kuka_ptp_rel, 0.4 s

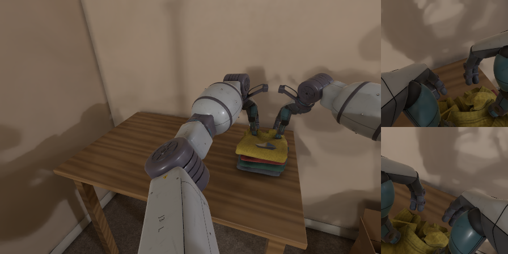R joints 118 18 -72 61 62 -71 58, 1015 -7 102, -11 31 -95, 97 -18 -17, 65, tips 22 13 153, 30 99 155, 6 99 155. L joints 115 18 -60 48 70 -72 19, 1033 89 104, -21 -24 -95, -97 19 17, 65, tips 21 -13 153, 30 -99 155, 6 -99 154. Torso joints 261. Base. Camera 220 238 551, 87 15 -48, 15 -99 -5

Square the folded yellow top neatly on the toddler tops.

R: PTP_REL {A1 -0.07, A2 -0.47, A3 0.54, A4 -1.33, A5 1.42, A6 -0.84, A7 -0.97}
R: GRIP(53.0)
R: SET_thumb({thumb_x 0.2, thumb_y 8.6, thumb_z 0.0})
R: SET_index({index_x 0.1, index_y -5.2, index_z 0.0})
R: SET_middle({middle_x -1.0, middle_y -5.2, middle_z 0.0})
L: PTP_REL {A1 0.62, A2 -1.15, A3 -0.24, A4 -2.45, A5 0.36, A6 -1.34, A7 -0.86}
L: GRIP(53.2)
L: SET_thumb({thumb_x 0.4, thumb_y -5.9, thumb_z -0.1})
L: SET_index({index_x 0.0, index_y 5.2, index_z 0.0})
L: SET_middle({middle_x 0.0, middle_y 5.2, middle_z -0.7})
